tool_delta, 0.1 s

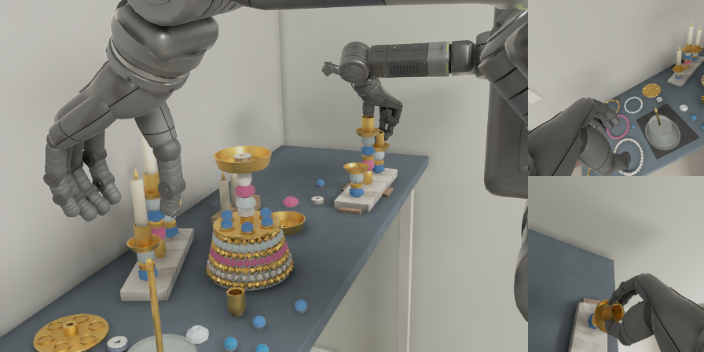R 261 403 1472, -1 100 0, 76 0 66, 21, tips 14 29 124, 24 65 125, 6 65 125, -10 43 56, -22 42 51. L -120 182 500, 8 98 18, 91 0 -41, 47, tips 15 -16 124, 21 -78 126, 4 -78 125, -12 -78 122, -27 -80 109. Base. Camera 518, -2 32 95, 100 5 0

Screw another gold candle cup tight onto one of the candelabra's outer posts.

R499500500500498506485t504521493i499491497m499489495r500500500l500500500 L500500500500500500501t500500500i500500500m500500500r500500500l500500500 B500500500
